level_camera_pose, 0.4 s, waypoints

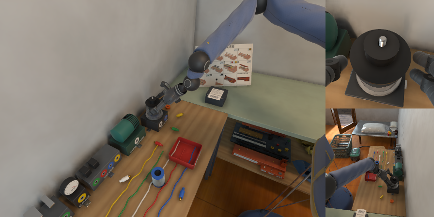R -67 586 726, -68 68 26, 37 1 93, 102, tips 0 -63 177, 15 62 178, -15 62 178. Camera 725, -3 64 76, 100 5 0
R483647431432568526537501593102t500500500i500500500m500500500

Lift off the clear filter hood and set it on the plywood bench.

R482648432432568526536501593076t500511500i500485500m500485500
